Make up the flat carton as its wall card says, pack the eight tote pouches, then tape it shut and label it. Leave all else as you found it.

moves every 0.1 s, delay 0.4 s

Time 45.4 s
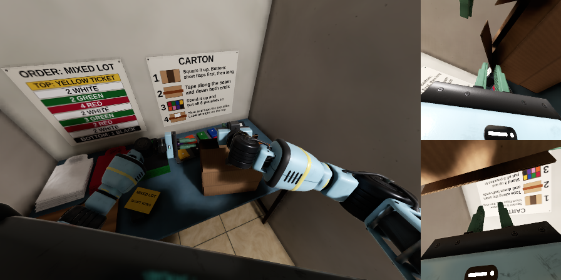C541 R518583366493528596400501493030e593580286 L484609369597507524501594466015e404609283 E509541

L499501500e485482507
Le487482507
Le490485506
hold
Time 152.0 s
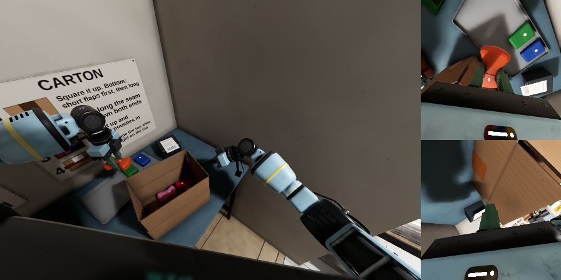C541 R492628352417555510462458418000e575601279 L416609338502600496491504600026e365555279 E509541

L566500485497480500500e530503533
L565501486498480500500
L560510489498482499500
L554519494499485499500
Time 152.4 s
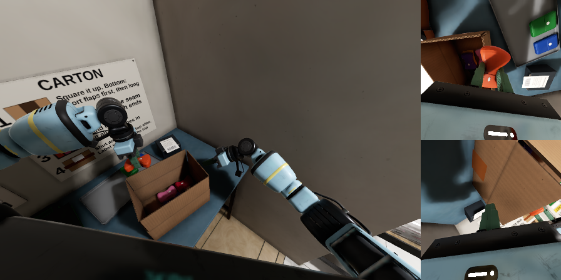C541 R492628352417555510462457418000e575601279 L439606333503600495466506594026e374556290 E509541

L544533501499491499500
L535545507500496500500
L526553509500498500500e526523509
L519556508e521523504
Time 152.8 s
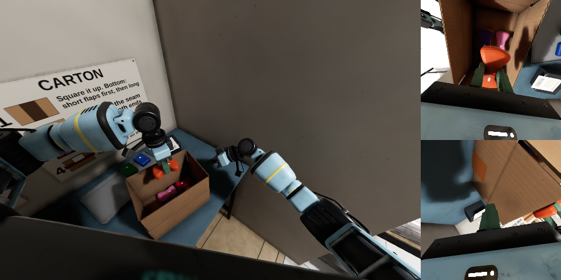C541 R492628352417555510462457418000e575601279 L464610328504600493443508582026e390560303 E509541

L511555504e514524499
L505553500e510525496
L501545499e506520496
L500533499
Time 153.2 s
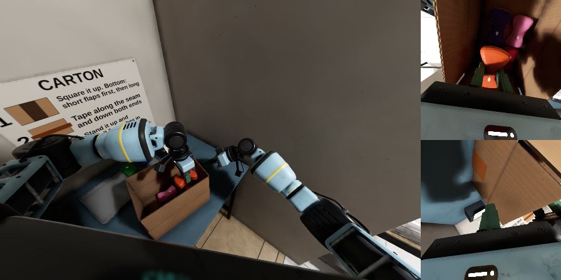C541 R492628352417555510462458418000e575601279 L477631331505600493439509579026e402571308 E509541

L499518500
hold
hold
hold
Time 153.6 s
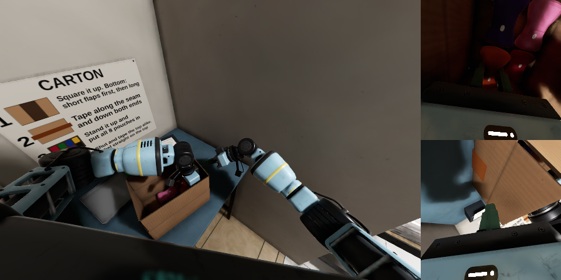C541 R492628352417555510462457418000e575601279 L479650331505600493439509579026e406579306 E509541

L500500500500500500540
L500500500500500500540
L500500500500500500533
hold
hold
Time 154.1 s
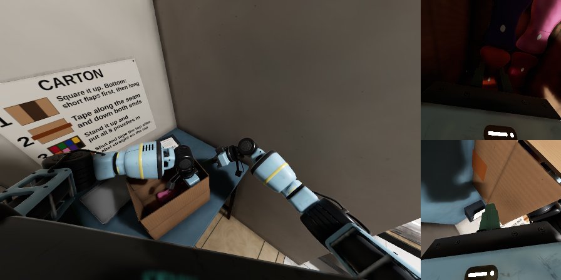C541 R492628352417555510462457418000e575601279 L479652331505600493439509579027e406580306 E509541

hold
L499495500
L498471503
L496444505
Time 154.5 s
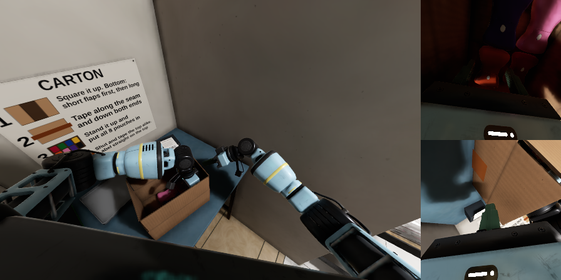C541 R492628352417555510462457418000e575601279 L479652331505600493439509579068e406580306 E509541

L494431504
L491432501e487467503
L488433498499501500500e486467502
L483438498500502500505e484470498
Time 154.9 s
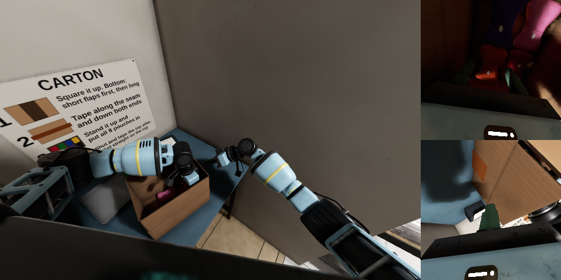C541 R492628352417555510462458418000e575601279 L478639332505600493439509579068e403575307 E509541

L467460503502507502500e476479490
L450482511505513504500e468486481
L437499516506517504500e462492474
L433505519507519504500
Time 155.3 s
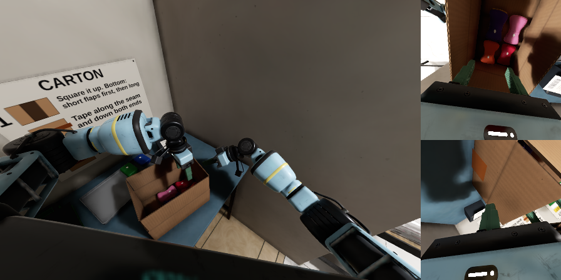C541 R492628352417555509462457418000e575601279 L472611331505600493440508580068e397561308 E509541

L432508520507520505500
L433509520507521505500
L436514521505522504500
L439520522503523504500
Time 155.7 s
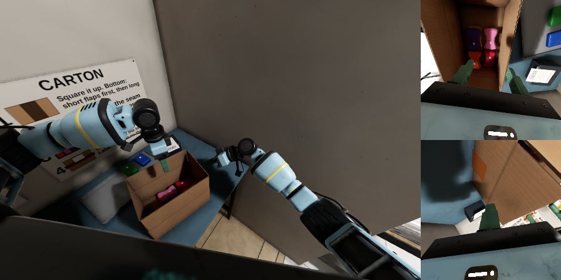C541 R492628352417555509462457418000e575601279 L448608338500600502460498592073e381557297 E509541

L445529523501525503500
L449536524498528501500e495504493
L452541525496529501500
L455543526495529501500
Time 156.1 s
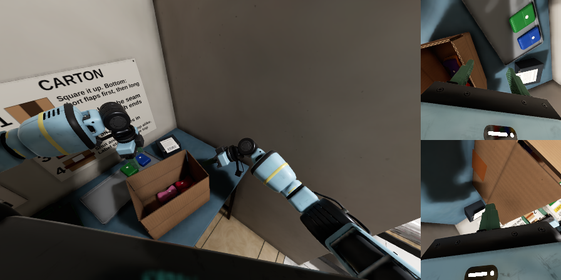C541 R492628352417555510462458418000e575601279 L420614347496599510491490599073e370557285 E509541

L459542523495528500500
L462540522495527500500
L473528516496519500500
L489513507498509500500
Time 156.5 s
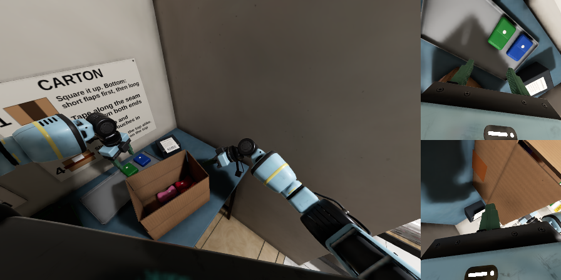C541 R492628352417555510462458418000e575601279 L400630358499600505532495595073e370560285 E509541

L499502502
hold
hold
L503511502500500501500
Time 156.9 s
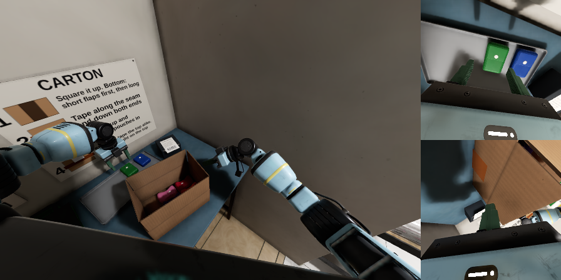C542 R492628352417555510462457418000e575601279 L388642364501600499557500582073e377566291 E509541

L506527505501499501500
L507538505
L504540504500499500500
L501530502
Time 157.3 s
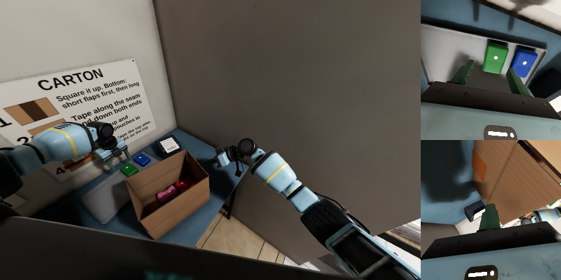C541 R492628352417555510462458418000e575601279 L389644365500600500557500582073e378566292 E509541

L500514500
hold
L500499500501500501460
L500500500500500501460
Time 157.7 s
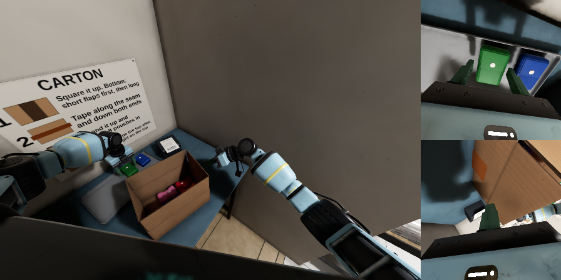C541 R492628352417555510462457418000e575601279 L391659366500600500556500583073e385574295 E509541

L500500500500500500460
L500500500500500500472
hold
hold
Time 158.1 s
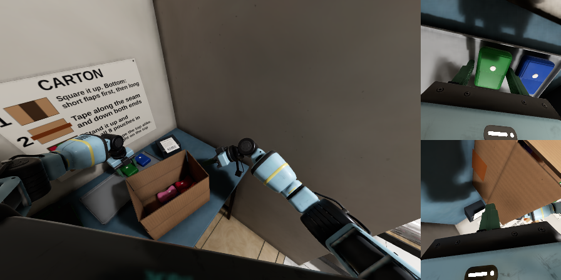C541 R492628352417555510462458418000e575601279 L391660366499600500556500583056e385575295 E509541

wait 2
L501478500500499499500e491485497
L503457498501497499500
L511447493502492500500
L522451486502486500500
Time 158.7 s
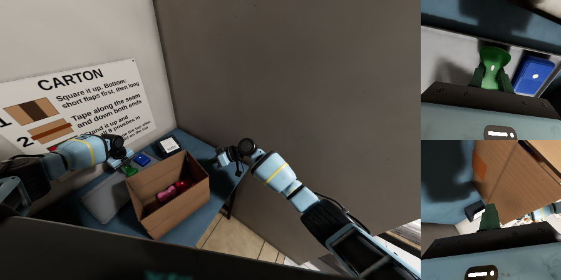C541 R492628352417555510462457418000e575601279 L390660366499600500556500583028e384575295 E509541

L531451483504480499500
L536452480505476499500
L538452478505475499500
L539452477505475499500
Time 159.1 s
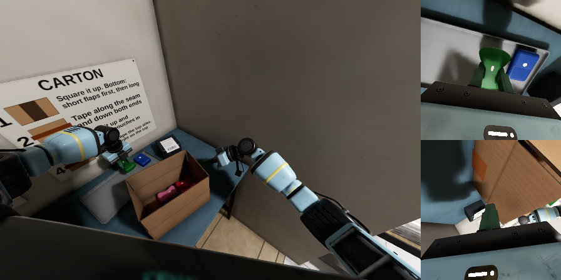C541 R492628352417555510462457418000e575601279 L394643364499600502549498587028e376564290 E509541

L540456476505475499500e495485496
L542463475504475499500
L545472473504475499500
L549480470505475499500
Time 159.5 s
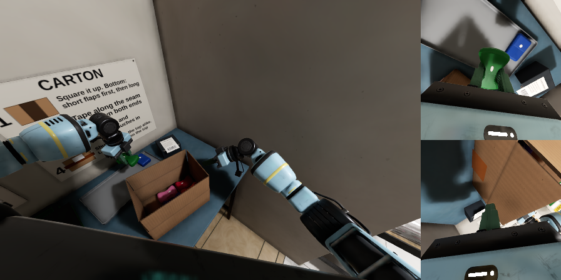C541 R492628352417555509462457418000e575601279 L408622355497600509516491598028e369558284 E509541

L551490467505475499500
L552497467504476499500
L549505469503478500500e527506528
L542514474503481500500
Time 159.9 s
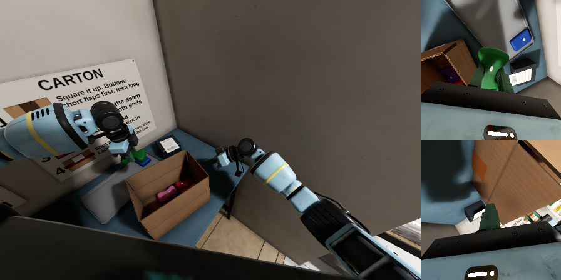C541 R492628352417555510462457418000e575601279 L426608343493599515480484597028e371555286 E509541

L527529486503486500500
L513546496501492500500
L503554504
L498557507
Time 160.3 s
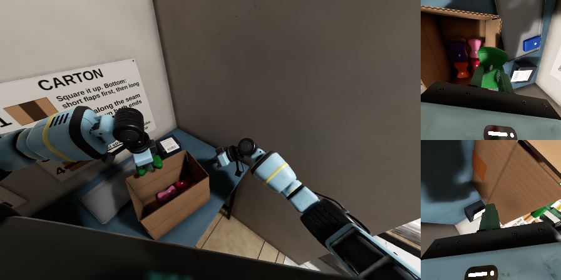C541 R492628352417555510462458418000e575600279 L447608330487597519450477583028e381558297 E509541

L496556506e502520496
L496552505e503518497
L497542503e504516497
L498531502e503512497
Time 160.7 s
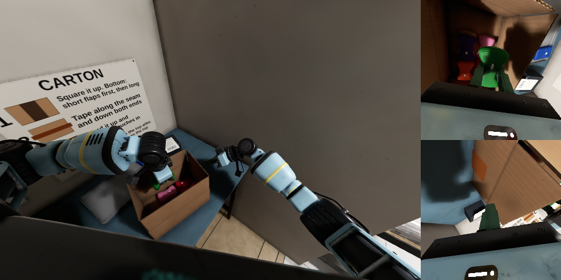C541 R492628352417555510462457418000e575601279 L452627329485597519441475577028e386568298 E509541

L498517501
hold
L500500500
hold
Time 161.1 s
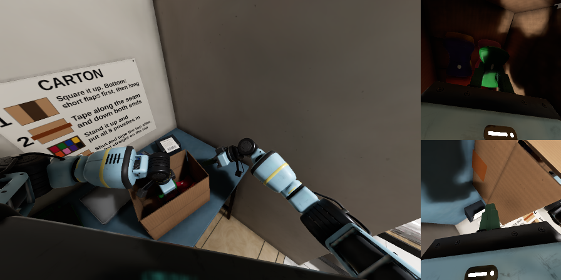C541 R492628352417555510462458418000e575600279 L451648331485597519441476577028e387575297 E509541

L500499500500500500540
hold
L500500500
hold
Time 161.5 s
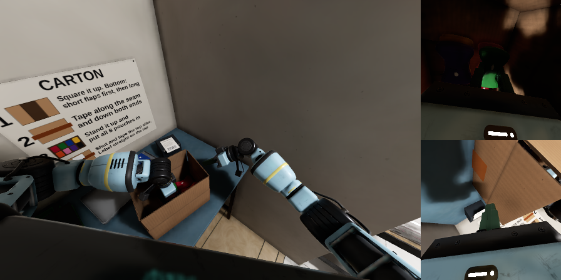C541 R492628352417555510462457418000e575601279 L451651331486597520441476577028e388576297 E509541

hold
hold
L501496499
L504474496
